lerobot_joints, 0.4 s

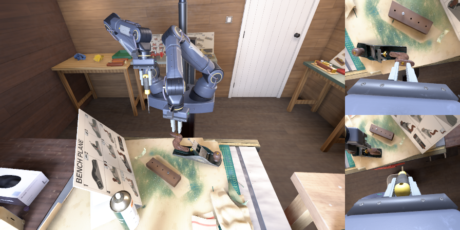R joints -109 -14 -63 118 -37 75 54, 328 -129 317, 25 4 -97, 4 -100 -3, 32. L joints -63 65 -72 92 -135 -66 -21, 485 63 160, 2 0 -100, -12 -99 0, 19. Torso joints 589. Base. Camera 1038 204 670, -77 -22 -59, -24 97 -5
{"right_j1.pos": -108.7, "right_j2.pos": -14.2, "right_j3.pos": -63.3, "right_j4.pos": 118.0, "right_j5.pos": -37.0, "right_j6.pos": 74.7, "right_j7.pos": 54.0, "right_grip.pos": 29, "left_j1.pos": -62.9, "left_j2.pos": 65.3, "left_j3.pos": -72.3, "left_j4.pos": 91.9, "left_j5.pos": -135.2, "left_j6.pos": -65.6, "left_j7.pos": -21.3, "left_grip.pos": 18, "t1.pos": 588.6, "forward.pos": 0.0, "left.pos": 0.0, "turn_left.pos": 0.0}

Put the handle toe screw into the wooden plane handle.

{"right_j1.pos": -108.7, "right_j2.pos": -14.2, "right_j3.pos": -63.3, "right_j4.pos": 117.9, "right_j5.pos": -37.0, "right_j6.pos": 74.7, "right_j7.pos": 54.0, "right_grip.pos": 0, "left_j1.pos": -54.9, "left_j2.pos": 62.3, "left_j3.pos": -63.3, "left_j4.pos": 91.1, "left_j5.pos": -124.4, "left_j6.pos": -42.4, "left_j7.pos": -42.3, "left_grip.pos": 18, "t1.pos": 588.5, "forward.pos": 0.0, "left.pos": 0.0, "turn_left.pos": 0.0}
